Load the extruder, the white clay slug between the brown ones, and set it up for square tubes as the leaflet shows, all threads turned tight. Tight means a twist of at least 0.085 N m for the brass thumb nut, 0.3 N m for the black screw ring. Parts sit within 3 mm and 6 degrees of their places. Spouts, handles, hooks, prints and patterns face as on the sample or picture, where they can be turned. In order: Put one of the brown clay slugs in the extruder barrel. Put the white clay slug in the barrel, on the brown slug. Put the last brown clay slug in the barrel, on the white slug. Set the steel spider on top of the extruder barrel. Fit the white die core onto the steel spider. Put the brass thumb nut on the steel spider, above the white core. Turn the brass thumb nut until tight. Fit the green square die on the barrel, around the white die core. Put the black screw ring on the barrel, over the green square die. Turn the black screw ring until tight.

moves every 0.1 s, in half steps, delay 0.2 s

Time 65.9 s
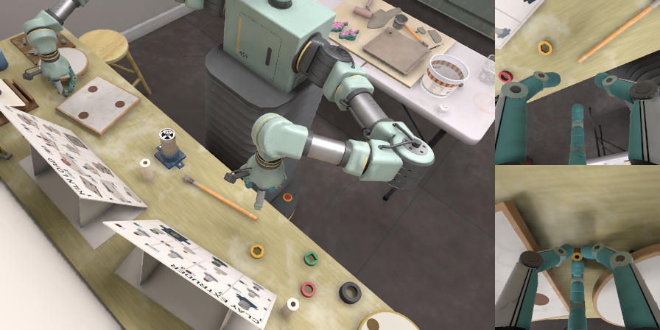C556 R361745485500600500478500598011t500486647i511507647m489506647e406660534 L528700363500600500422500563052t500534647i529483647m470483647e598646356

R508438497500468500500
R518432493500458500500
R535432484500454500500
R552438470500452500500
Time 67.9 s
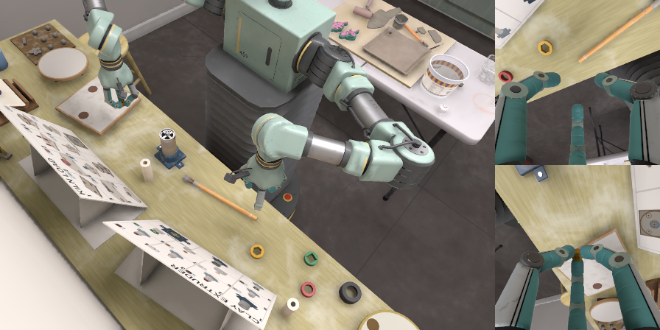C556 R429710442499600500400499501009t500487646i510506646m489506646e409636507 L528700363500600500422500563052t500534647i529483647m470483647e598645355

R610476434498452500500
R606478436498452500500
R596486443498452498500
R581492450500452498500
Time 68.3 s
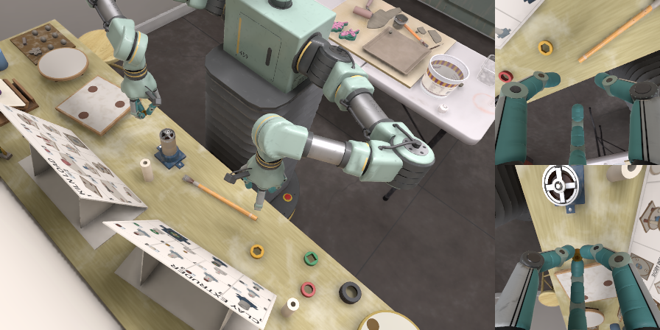C556 R448706430499600500404499472009t500487646i510506646m489506646e414631489 L528700363500600500422500563052t500534647i529483647m470483647e598646355

R562500464500458498500
R543500477500462500500
R523500488500456500500
R510498497498444500500
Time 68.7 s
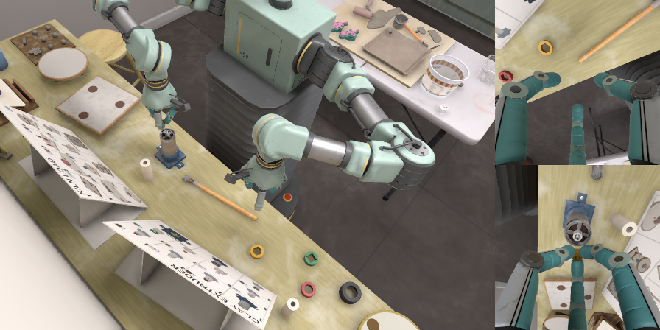C556 R459705422500600500413500450009t500487646i510506646m489506646e419630479 L528700363500600500422500563052t500534647i529483647m470483647e598646355

R502498502498426500500
R500498504498412500500
R498498504500404500500
R500498502500404500500
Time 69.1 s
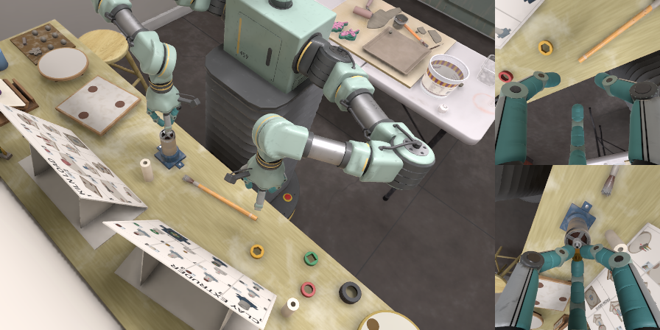C556 R462706421500600500442499418009t500487646i510506646m489506646e421629476 L528700363500600500422500563052t500534647i529483647m470483647e598646355

R500498502500412500500
R500498504500424500500
R500498504500450500500
hold
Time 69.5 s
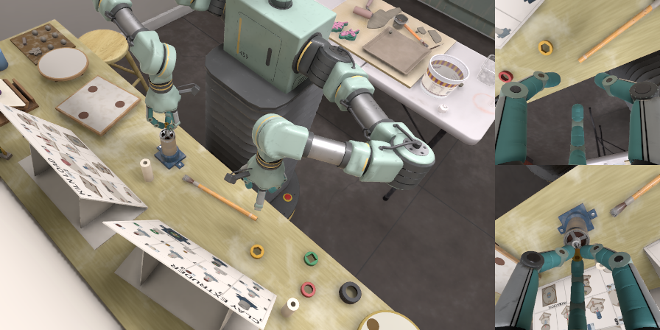C556 R462706421500600500487500401009t500487646i510506646m489506646e421628476 L528700363500600500422500563052t500534647i529483647m470483647e598646355

hold
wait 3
R498498504
R498498506
hold
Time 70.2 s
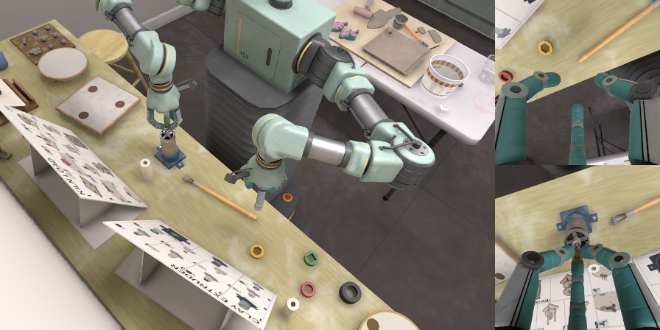C556 R462706421500600500503500400009t500487646i510506646m489506646e422627476 L528700363500600500422500563052t500534647i529483647m470483647e598646355

hold
hold
R498512502
R496524500
R498532500
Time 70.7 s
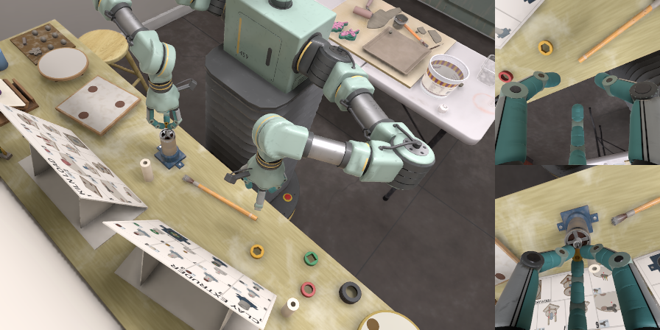C556 R461706421500600500503500400009t500487646i510506646m489506646e421627476 L528700363500600500422500563052t500534647i529483647m470483647e598646355

R498526500
R500514502
hold
hold
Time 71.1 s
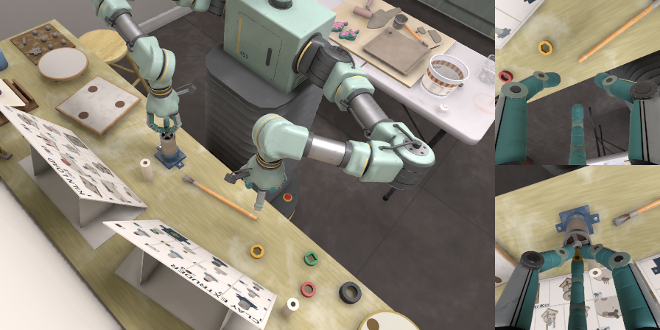C556 R461711421500600500503500400009t500487646i510506646m489506646e421631475 L528700363500600500422500563052t500534647i529483647m470483647e598646355

hold
hold
R500498504500524500500
R500498504500552500500i492493495m507497496
R500500504500586500500
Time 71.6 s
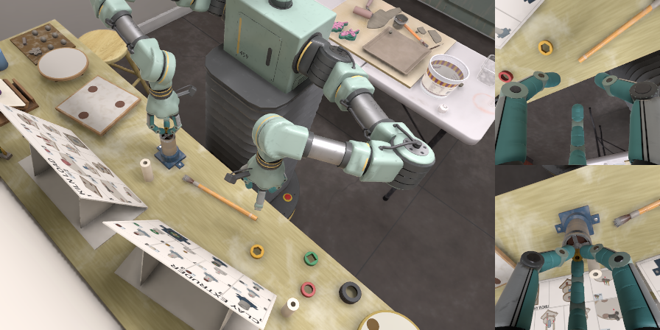C556 R461711421500600500503500400009t500487646i511506646m489506646e421631475 L528700363500600500422500563052t500534647i529483647m470483647e598646355

R498500502500610500500t500507497m506496497
R498498502500624500500
R498498502500630500500
R500500504500632500500
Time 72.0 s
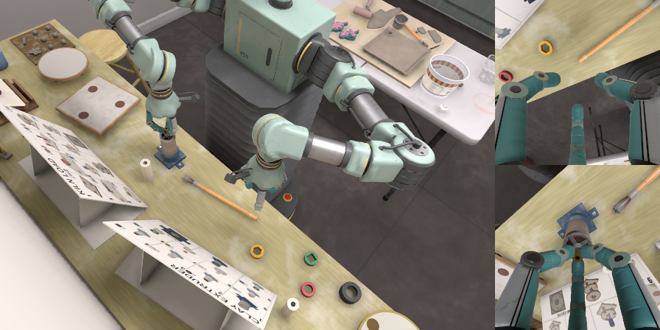C556 R461711421500600500453500412009t500487646i511506646m489507646e420633475 L528700363500600500422500563052t500534647i529483647m470483647e598646355

R500500504500632500500
R500500504500632500500
R500500504498630500500
R500500504498630500500
